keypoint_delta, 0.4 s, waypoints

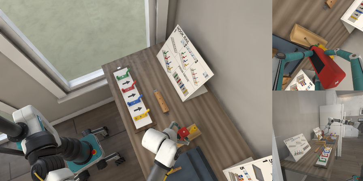R 143 960 185, 47 85 23, 73 -52 44, 39, tips 0 -21 198, 21 15 198, -26 16 199. Base. Camera 1176, -8 90 42, 100 9 0

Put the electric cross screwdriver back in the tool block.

R499510500512491506490507493t500520493i444480471m560480470
